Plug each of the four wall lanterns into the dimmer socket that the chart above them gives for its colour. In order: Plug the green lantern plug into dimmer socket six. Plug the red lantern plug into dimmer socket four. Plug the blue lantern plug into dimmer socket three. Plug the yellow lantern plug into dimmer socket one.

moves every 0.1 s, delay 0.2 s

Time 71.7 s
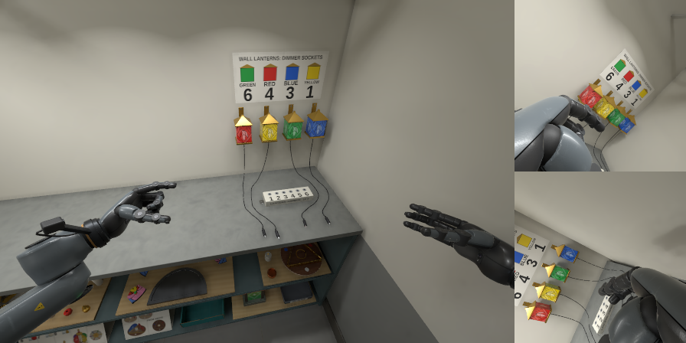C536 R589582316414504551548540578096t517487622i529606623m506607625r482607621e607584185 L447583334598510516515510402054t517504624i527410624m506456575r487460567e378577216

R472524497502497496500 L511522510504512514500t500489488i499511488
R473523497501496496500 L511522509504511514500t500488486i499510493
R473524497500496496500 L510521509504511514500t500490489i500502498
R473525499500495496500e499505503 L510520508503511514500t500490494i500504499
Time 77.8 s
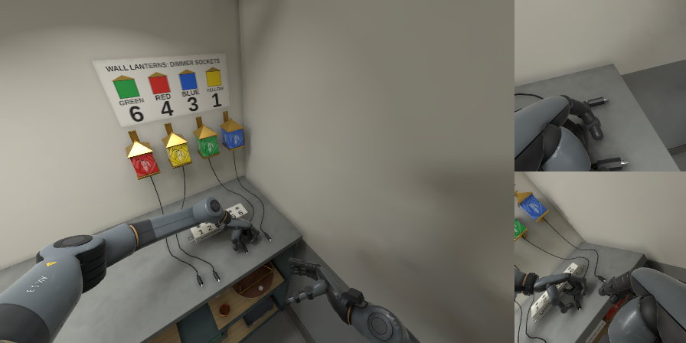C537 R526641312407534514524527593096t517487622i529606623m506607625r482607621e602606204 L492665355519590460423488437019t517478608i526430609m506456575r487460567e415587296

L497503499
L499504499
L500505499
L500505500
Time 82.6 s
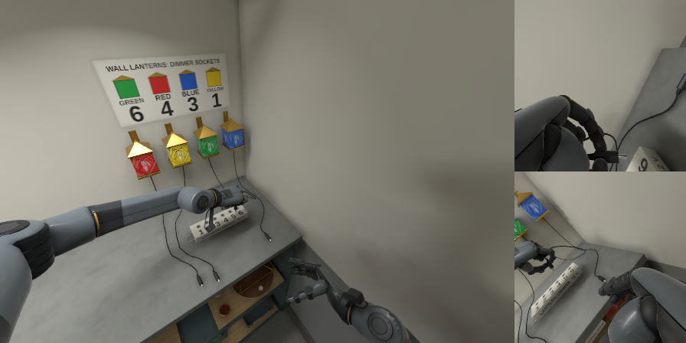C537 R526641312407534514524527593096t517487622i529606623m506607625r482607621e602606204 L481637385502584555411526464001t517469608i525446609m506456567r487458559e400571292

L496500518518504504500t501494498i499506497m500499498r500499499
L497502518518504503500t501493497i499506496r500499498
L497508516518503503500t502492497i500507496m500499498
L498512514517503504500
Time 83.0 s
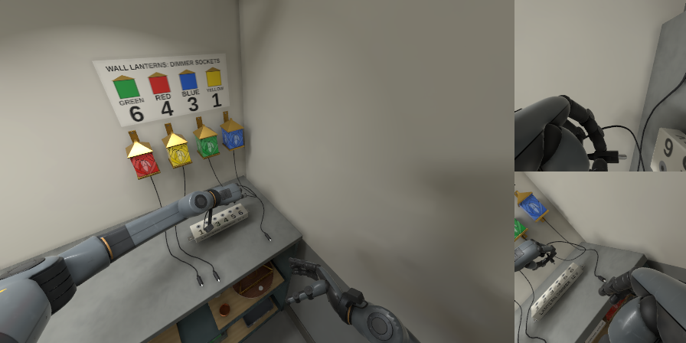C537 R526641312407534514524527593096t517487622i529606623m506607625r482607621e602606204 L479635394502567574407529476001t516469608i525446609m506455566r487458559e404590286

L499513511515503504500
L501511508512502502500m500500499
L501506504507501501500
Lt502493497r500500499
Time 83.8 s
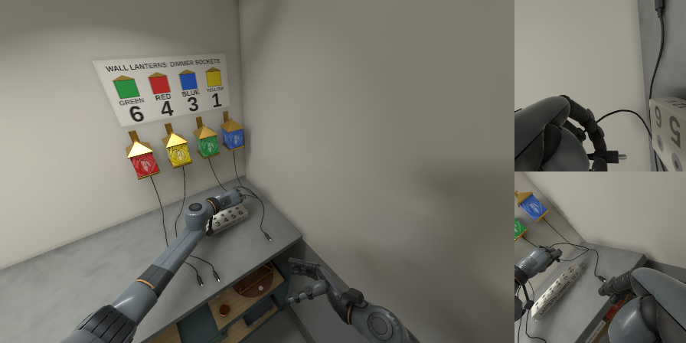C537 R526641312407534514524527593096t517487622i529606623m506607625r482607621e602606204 L478640401503545589405530488002t516468608i525446609m506455563r486458556e428615274

Lm500501502
hold
L500502499t501493498i499506497m500500501r500501501
L501505499500499498500t501491497i499508496m500499500
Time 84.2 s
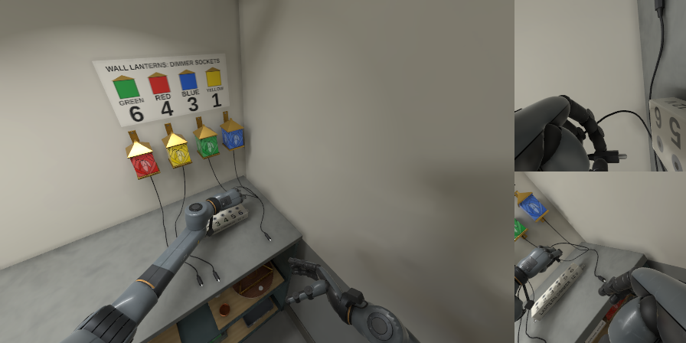C537 R526641312407534514524527593096t517487622i529606623m506607625r482607621e602606204 L478640401503545589405529488002t517469608i525446609m506456565r487458558e428615274

L503509498500499496500m500499499r500500499
L504512498499500495500t502490496i499508495m500499498
L504514498499500496500r500499498
L503512499500500496500
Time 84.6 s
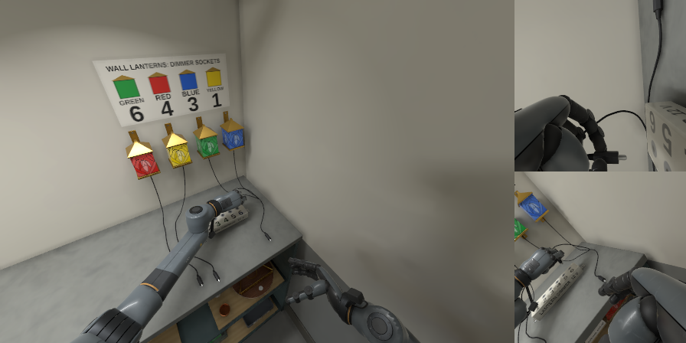C537 R526641312407534514524527593096t517487622i529606623m506607625r482607621e602606204 L479643400504545589406533488001t516468608i525446609m506455565r487458558e431616273

L502510499
L501508499500500499500
L500507499
L500505500499500500500
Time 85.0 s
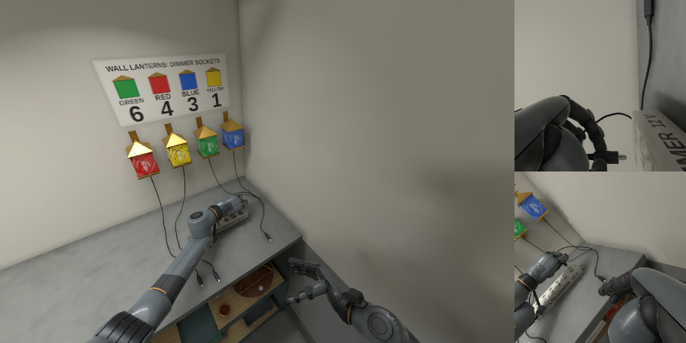C537 R526641312407534514524527593096t517487622i529606623m506607625r482607621e602606204 L480648400507545589408537488001t516468608i525446609m506455564r486457557e436618272

L500504500497500499500
L499504500495500497500
L499504500494500495500
L499505500494500494500
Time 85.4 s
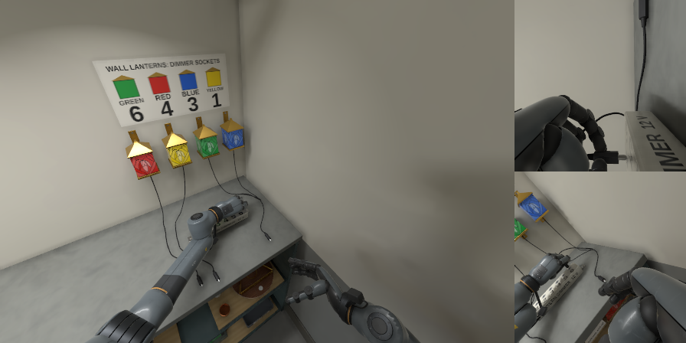C537 R526641312407534514524527593096t517487622i529606623m506607625r482607621e602606204 L480651400507548588409538487001t516468608i525446609m506455564r486457557e437618273

L499506500494500493500t504489496i499510494m500500499
L499506499494500493500t504487494i499511493
L499508499496500493500t505486493i499513492
L499509499498500493500t506484493i499514491
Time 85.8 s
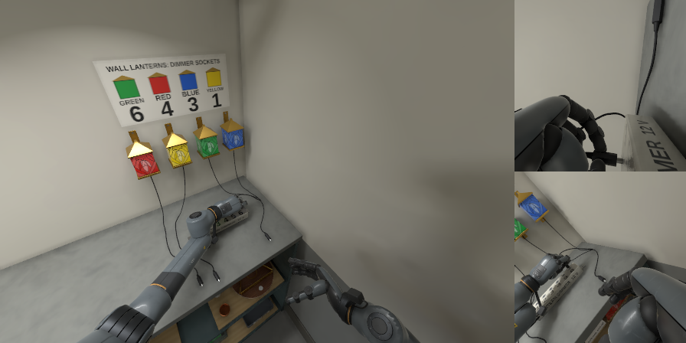C536 R526641312407534514524526593096t517487622i529606623m506607625r482607621e602606204 L480652400512554583413546483000t514468608i525447609m506455564r486457557e436616275

L500509499499500492500t507483492i499516490
L500510499500500493500i499516489
L500511498500500493500t508483492i499517489
L499512498500500493500
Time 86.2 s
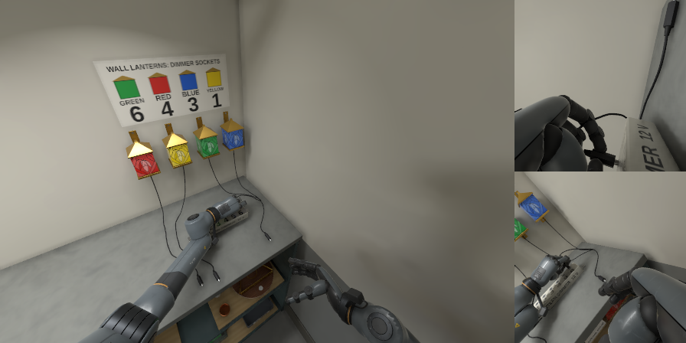C536 R526641312407534514524526593096t517487622i529606623m506607625r482607621e602606204 L480653400519554582418555483000t511466607i525446609m506455563r486457557e438616276

L498513498499500493500
L498514497499499493500
L498514498499499495500
L499513500t511485492i499518488
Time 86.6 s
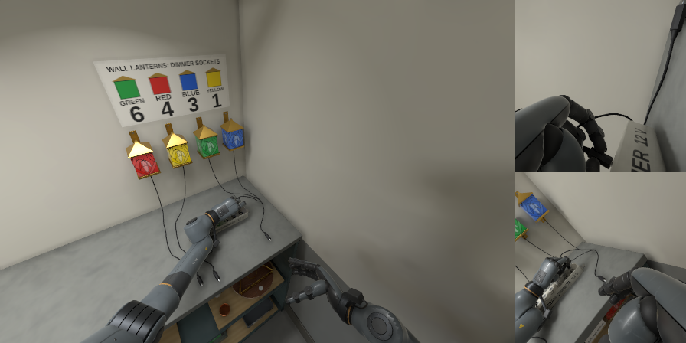C536 R526641312407534514524526593096t517487622i529606623m506607625r482607621e602606205 L480654400525551583425564484000t509463606i525446609m506455563r486457557e441616277

hold
hold
L499509500499500501500t510485492
L499506500499500506500t508488494i499514490m500500501r500500501
L500503500499500511500t507498499i500501496m500501505r500501505
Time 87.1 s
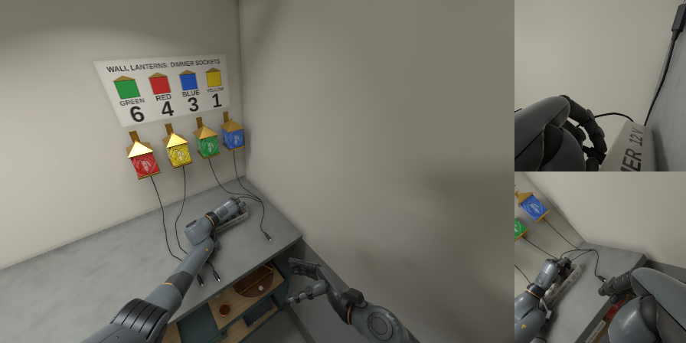C536 R526641312407534514524526593096t517487622i529606623m506607625r482607621e602606204 L480655400527550583427566484000t508462606i524447610m506455563r486457557e443615278

L500500500499499513500t505509500i501487499m500501507r500502508
L499497499499499513500t509512501i502483500m500503509r500500507
L501494499500500512500t506515502i502483500m500501507r500501505
L501493498500501511500t505513503i501492501m500500505r500501504
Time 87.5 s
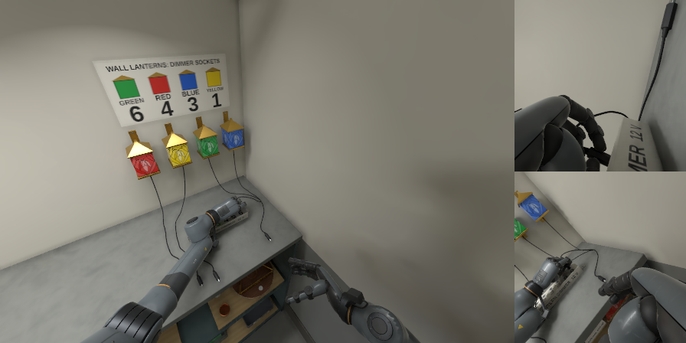C537 R526641312407534514524527593096t517487622i529606623m506607625r482607621e602606204 L479655400519554582419556483000t510464606i525443608m506456567r487459561e440616276

L500493494t503508501i500498500r500501502
L499492489500500502500t501501500
L500491483t500498499i500501500
L500489479499500500500i500501500
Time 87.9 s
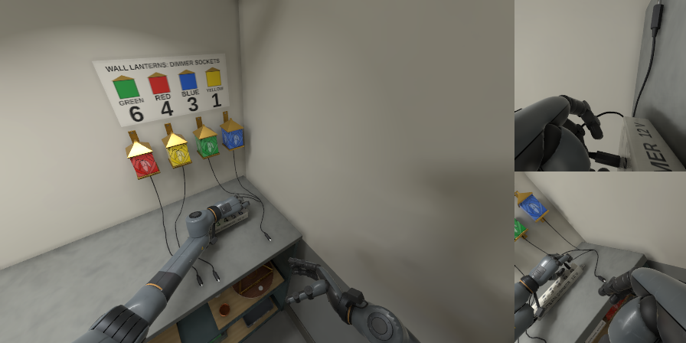C537 R526641312407534514524526593096t517487622i529606623m506607625r482607621e602606204 L479652398512557582412543483021t518480609i526428609m506457575r487460567e433616274

L496484475493499499500e461494487
L492480472486497498500
L490479470483496497500
L489481470483496496500
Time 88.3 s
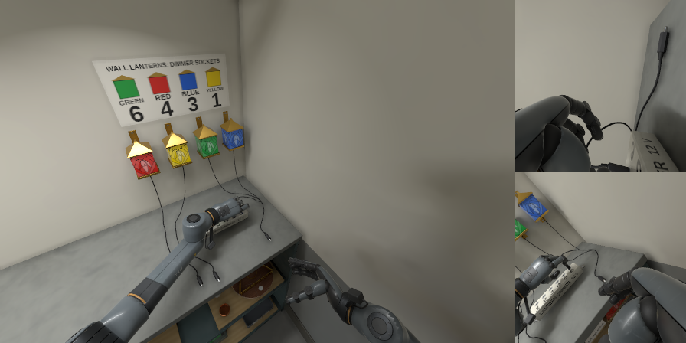C536 R526641312407534514524527593096t517487622i529606623m506607625r482607621e602606204 L479647389511560579412542480019t518478608i526430609m506457575r487460567e421616267

L488485470483497497500
L487490471482497497500
L486495471482496497500
L485500470482495497500
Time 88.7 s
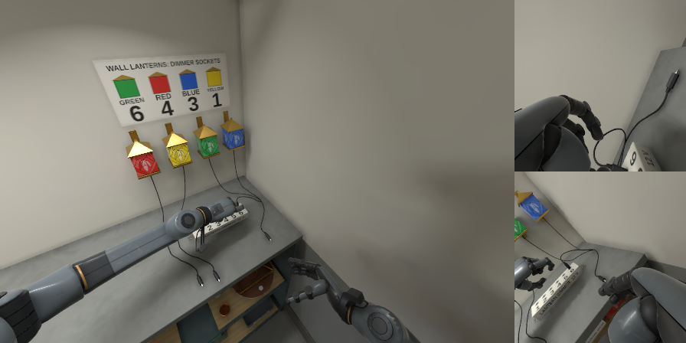C537 R526641312407534514524526593096t517487622i529606623m506607625r482607621e603606204 L476640375510577563415539465019t518478608i526430609m506457575r487460567e394589274

L484504470482496497500
L484506471482496497500
L485508470482497497500
L486508471482497497500
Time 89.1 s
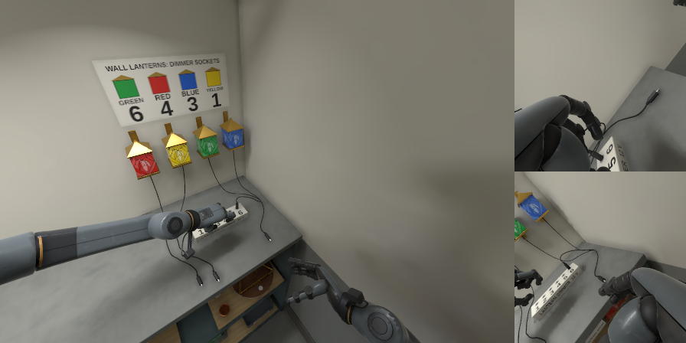C537 R526641312407534514524527593096t517487622i529606623m506607625r482607621e602606204 L469641361511591541419532450019t518478608i526430609m506457575r487460567e385567276

L486509470482496497500
L485508470483496497500
L485509470483496497500
L485509470483497497500
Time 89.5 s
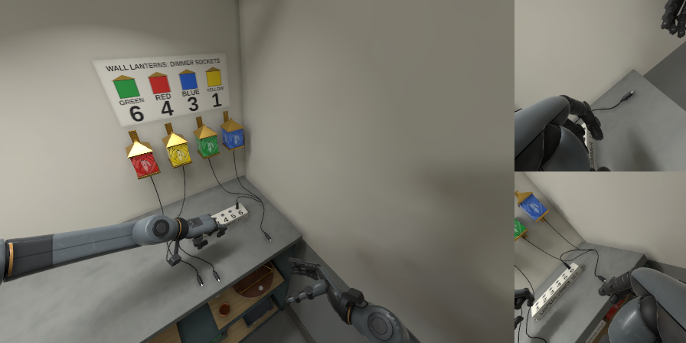C537 R526641312407534514524527593096t517487622i529606623m506607625r482607621e602606204 L463644348513597519423522440019t518478608i526430609m506457575r487460567e381562271

L485510470483497497500
L485511471483496497500
L488513475484496497500
L491516482485497498500
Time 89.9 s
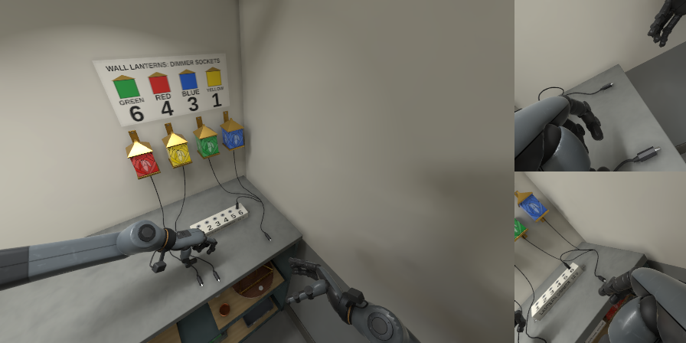C537 R526641312407534514524526593096t517487622i529606623m506607625r482607621e602606204 L456649333517598492428507431019t518478608i526430609m506457575r487460567e379560265

L494521490487498498500
L497524497490498498500
L499522500492498499500
L500516500494499500500
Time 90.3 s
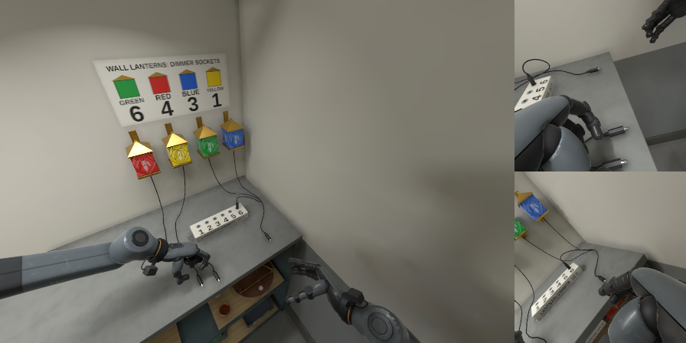C536 R526641312407534514524526593096t517487622i529606623m506607625r482607621e602606204 L452656324522593471431494428019t518478608i526430609m506457575r487460567e378562264

L500508500
hold
hold
L502505503500496499500t500498500i500503500
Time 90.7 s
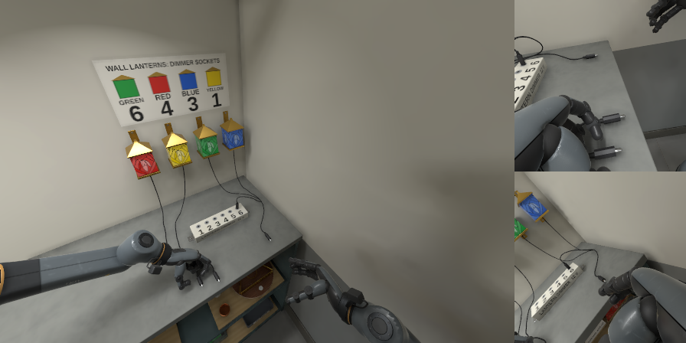C537 R526641312407534514524527593096t517487622i529606623m506607625r482607621e602606204 L452663323524590463432488428019t518478608i526430609m506457575r487460567e380567267

L503511506500494499500t500496500i500505500
L502512504501496500500
L501509501t500497500i500505500
Lt500498500i500505500
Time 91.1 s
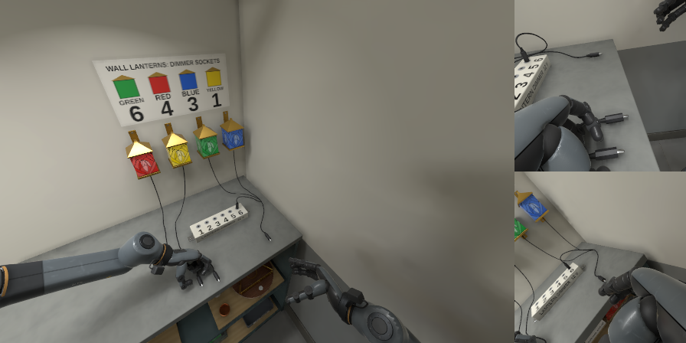C536 R526641312407534514524526593096t517487622i529606623m506607625r482607621e602606204 L453665325526590464435488424016t518477608i526432609m506457575r487460567e381569267

L500501500500500500500t500498500i500505500
Lt500497500i500505500
Lt499497500i499505500
Lt499496500i499505500
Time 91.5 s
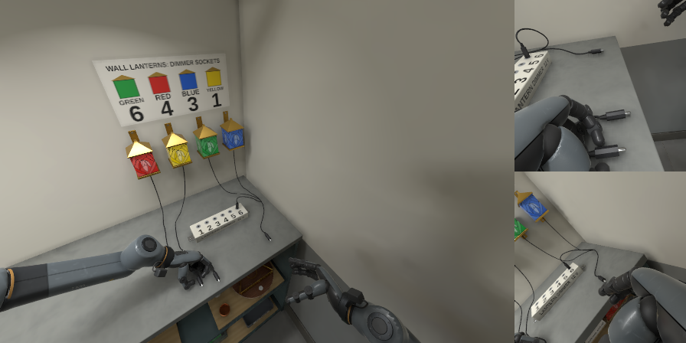C537 R526641312407534514524526593096t517487622i529606623m506607625r482607621e602606204 L453667325526590465436489424010t518473608i525438609m506457575r487460567e381571267

Lt500496500i500505500
Li499505500
Lt500500499i500501499
Lt501497498i500504498m500500499r500500499
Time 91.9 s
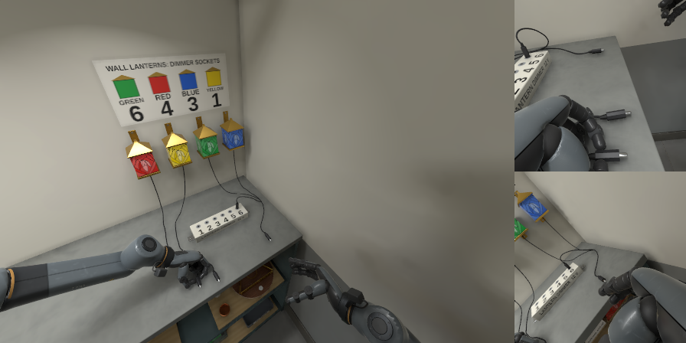C537 R526641312407534514524527593096t517487622i529606623m506607625r482607621e602606204 L453667325526590465436489424003t517469608i525444609m506457575r487460567e381571267

Lt501493497i500507496m500500497r500500497
Lt501492497i499508496
Lm500500497r500500497
L500499500t501492497m500500497r500500497
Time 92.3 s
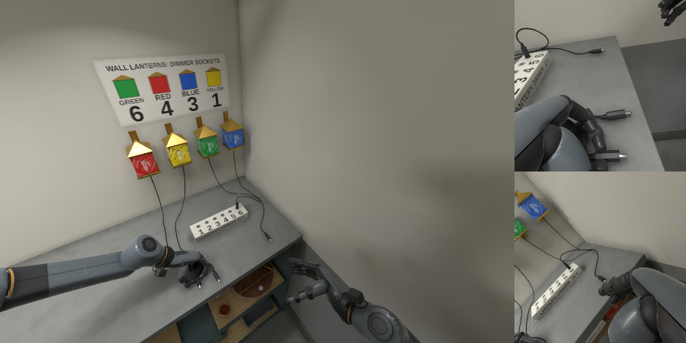C537 R526641312407534514524527593096t517487622i529606623m506607625r482607621e602606204 L453667325526590465436489424002t517469607i525446609m506456574r487460566e381571267

L500493500502501500500m500500497r500500497
L501486500505501501500t502494498i500505498m500500497r500500497
L502478504509502503500t502496499i500503499m500500497r500500497
L503471510512504504500m500500497r500499498
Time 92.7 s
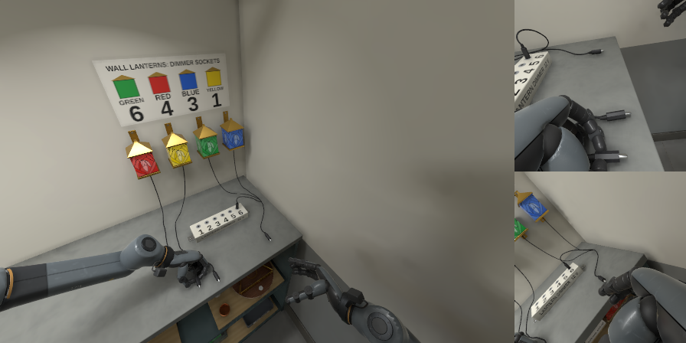C537 R526641312407534514524527593096t517487622i529606623m506607625r482607621e602606204 L453666325526590466436490424001t516468607i525446609m506456570r487459562e381570267

L504467517514505504500i500504498m500499498
L505466522516505505500t501496498
L505467525517505505500
L505470525517505505500
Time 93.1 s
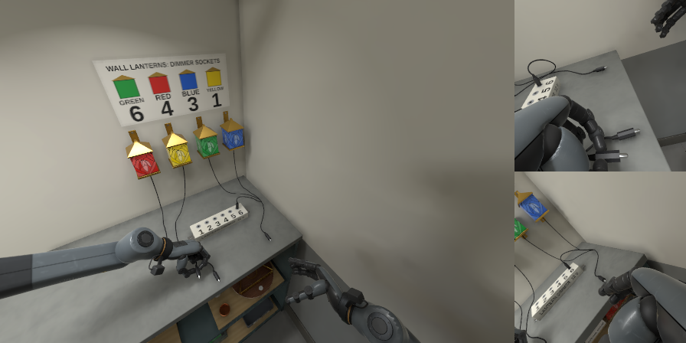C536 R526641312407534514524526593096t517487622i529606623m506607625r482607621e602606204 L454655330520596481433499426001t517469608i525446609m506456566r487459559e379562266

L505475525516505505500
L506481526516506505500m500500499r500499499
L506487527517506505500
L506492528517505505500
